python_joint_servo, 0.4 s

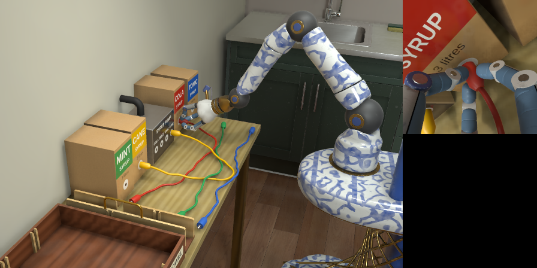R joints 26 41 15 114 1 -30 150, 677 -132 57, 83 -13 -54, -56 -23 -80, 14, tips 0 -10 144, 15 9 145, -15 8 145. Torso joints 470. Camera 213 1365 838, 23 -85 -47, -96 -27 2
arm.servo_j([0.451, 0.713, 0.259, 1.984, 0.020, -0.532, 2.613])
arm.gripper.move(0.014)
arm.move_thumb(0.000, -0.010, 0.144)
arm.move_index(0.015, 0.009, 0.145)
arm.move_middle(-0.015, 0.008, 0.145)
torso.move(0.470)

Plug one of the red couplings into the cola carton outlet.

arm.servo_j([0.461, 0.705, 0.265, 2.006, 0.012, -0.549, 2.615])
arm.gripper.move(0.000)
arm.move_thumb(0.000, -0.002, 0.140)
arm.move_index(0.001, 0.001, 0.139)
arm.move_middle(-0.001, 0.001, 0.139)
